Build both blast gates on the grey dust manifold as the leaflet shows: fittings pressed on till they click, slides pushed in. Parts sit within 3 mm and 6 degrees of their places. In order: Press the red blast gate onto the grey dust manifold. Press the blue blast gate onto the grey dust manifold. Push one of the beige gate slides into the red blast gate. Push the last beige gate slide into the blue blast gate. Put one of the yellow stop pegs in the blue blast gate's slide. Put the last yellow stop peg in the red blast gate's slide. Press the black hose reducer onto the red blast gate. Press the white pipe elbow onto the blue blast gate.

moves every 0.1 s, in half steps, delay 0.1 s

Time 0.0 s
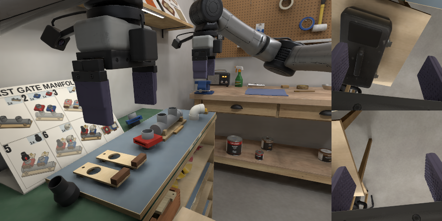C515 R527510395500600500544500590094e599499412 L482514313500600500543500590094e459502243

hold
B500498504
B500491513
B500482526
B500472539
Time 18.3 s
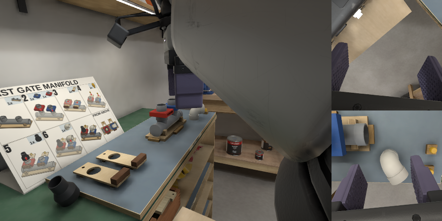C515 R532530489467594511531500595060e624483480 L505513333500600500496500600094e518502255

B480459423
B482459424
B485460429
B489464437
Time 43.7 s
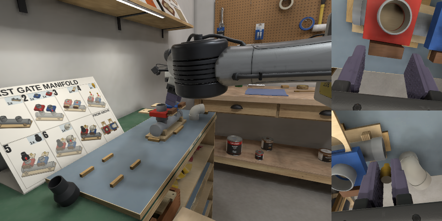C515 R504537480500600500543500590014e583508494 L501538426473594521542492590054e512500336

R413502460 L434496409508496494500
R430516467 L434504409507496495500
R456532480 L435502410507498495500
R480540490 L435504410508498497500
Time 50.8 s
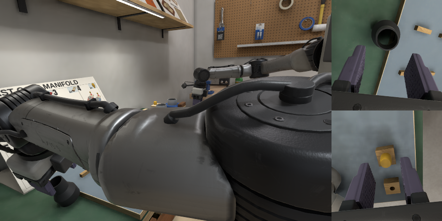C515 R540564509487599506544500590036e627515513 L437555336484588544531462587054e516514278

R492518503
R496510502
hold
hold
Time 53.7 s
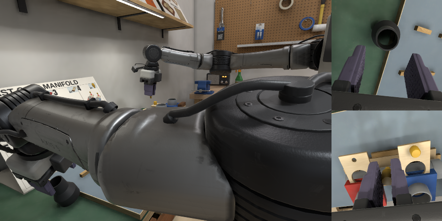C515 R476535457488599506544500590014e561503470 L437555336484588544531462587054e516514278

R474532448
R486542471
R495534490
R499518499
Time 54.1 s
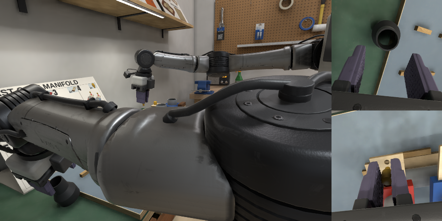C515 R470541446488599507545500590014e556505460 L437555336484588544531462587054e516514278

R500504500
hold
hold
R501504501
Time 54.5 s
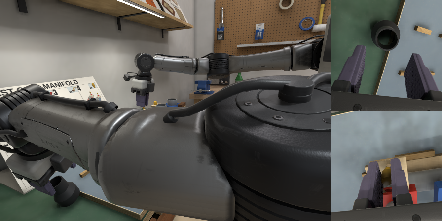C515 R470543445487599507544500590014e556506459 L437555336484588544531462587054e516514278

R501508501
hold
R501502501
hold
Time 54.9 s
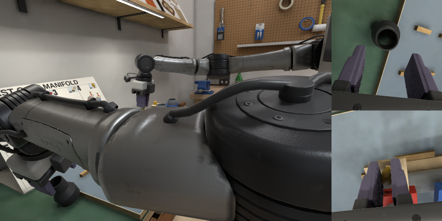C515 R470544446487599506545500590014e556507460 L437555336484588544531462587054e516514278

hold
hold
R497502500
R497508500
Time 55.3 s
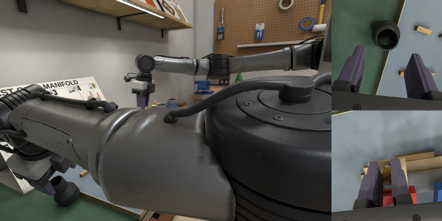C515 R471544446487599507545500590014e556507460 L437555336484588544531462587054e516514278

R500512500
R500516500
R500516500
R497510500
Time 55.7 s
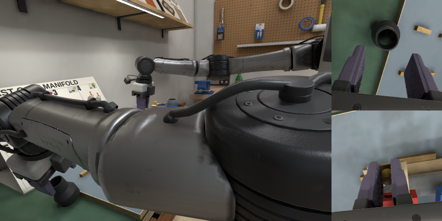C515 R470547446488599507544500590014e556508460 L437555336484588544531462587054e516514278

hold
hold
R499500501
hold
R500500500
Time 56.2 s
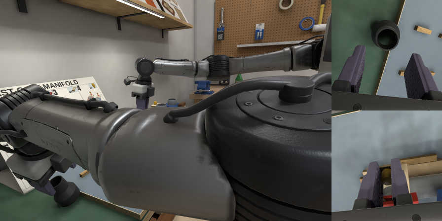C515 R470548446488599506544500590014e556508459 L437555336484588544531462587054e516514278

R500500500500500500518 L499502501
L492508506
R500498500 L484516512
L477526520501498501500
L476534521
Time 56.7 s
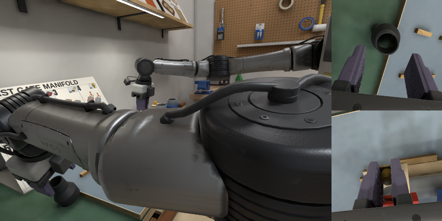C515 R470548446488599506544500590015e556508459 L435556337484588544531462587054e515514281

L481536518
R500498500 L488530516500500500460
R504480498 L493520510500500500460
R508462500500498500540 L497510506499500501460
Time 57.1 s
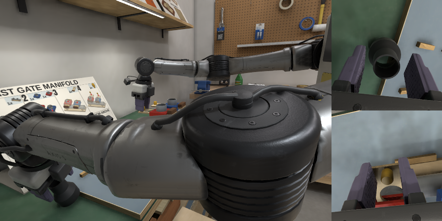C515 R470547446488599506544500590032e556508459 L431563341484588545530461587054e514517289

R525452509499496499500 L499504501
R544456520497492495500 L499502501500500500460
R566468535497484492500 L500500500500500500461
R582480544497480489500e551500583 L501500501500500500500
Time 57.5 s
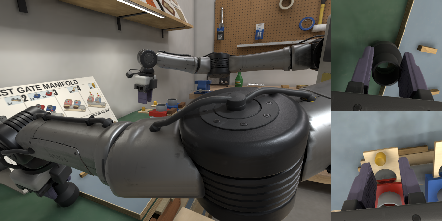C515 R475539448489599505542500591032e558505465 L431565342483588544530462587033e514518290

R594486551495478488500
R597486554495476488500 L500498500
R598490555496476486500 L500480500
R599492554496476486500e575490575 L501458501
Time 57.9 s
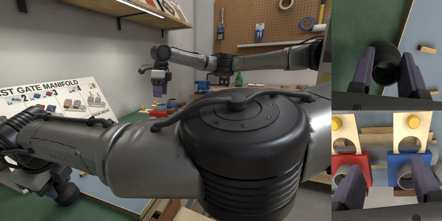C515 R493535457495600502527500596066e570506483 L431564342483588544530462587033e514518290

R599496554496476486500e578478572 L505440510
R600504557496474486500e582472568 L514438523497502500500
R598522555498474485500e578490556 L528448547496502502500
R592536553498474485500e573502547 L542462564493502505500
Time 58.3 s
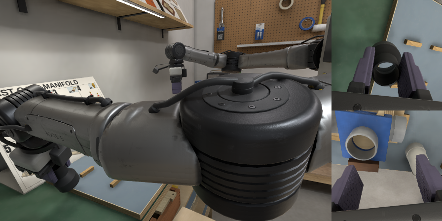C515 R513534469504600500510500599072e586503497 L432554344483588544531463587033e513513288

R585554546499476483500 L551470581490502505500
R575558543499478486500 L556470587490504505500e492476515
R557554532501482490500 L559470593492504503500
R539542522501486493500 L558468592492504503500
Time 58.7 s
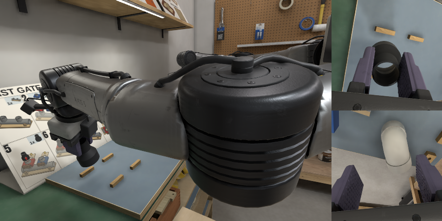C515 R530544478514599501493500600072e600505506 L442547360481590538533469589033e512510289

R520524510500492494500 L558470592490504505500
R506508505 L558470592490504505500
R499500501500500500500 L558468592490504505500
R500500500 L558468592490504505500
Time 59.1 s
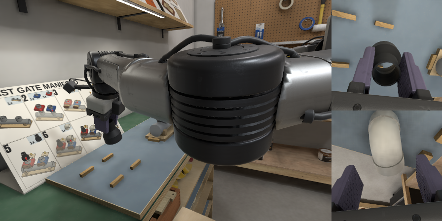C515 R536549482518598502486501599072e605508508 L454541379478592533537476590033e510506297

L558468592492502506500e494472567
L558470592492502506500e496468574
L558470592490504505500e500468578
L558470592490504505500
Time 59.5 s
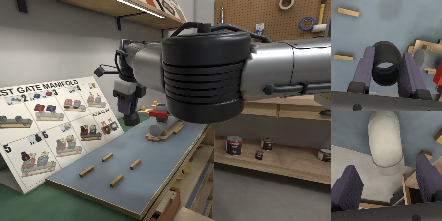C515 R536549482517598502486501599072e605507508 L466534398475593527539484591033e509500311

L558468592490504505500
L558468592490504505500
L558468592490504505500
L556472587492502506500e525468592
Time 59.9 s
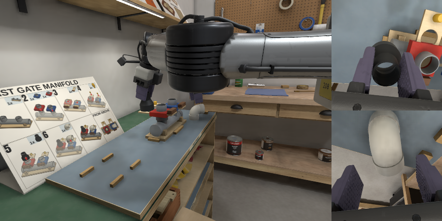C515 R536549481517598502486501599072e605507508 L478528417473594521542492590033e511495329

L550478577492502506500
L540490563493502505500
L525514541
L513532522499500501500
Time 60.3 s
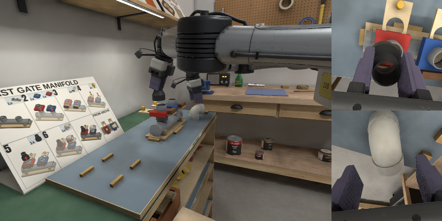C515 R536549482517598502486501599072e605507508 L488523433470594516544499590033e516490346

L505528507
hold
hold
hold
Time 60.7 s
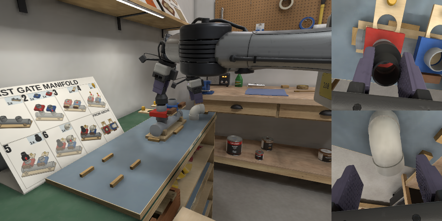C515 R536549481517598502486501599072e605507508 L490528436469594515544500590033e517492349

hold
L499504499
L496510499
L497516500
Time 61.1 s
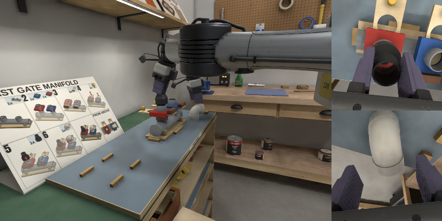C515 R536549482517598502486501599072e605507508 L489528436469594515544500590033e517492349

L500520500
L500524500
L500528500
L500528500
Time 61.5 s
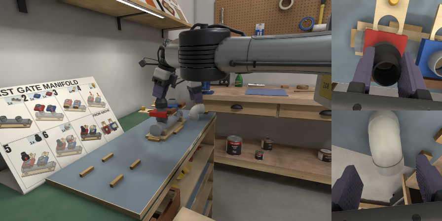C515 R536549482517598502486501599072e605507508 L489533436469594515544500590033e517495349

L500524500
L500514500
hold
L501504499
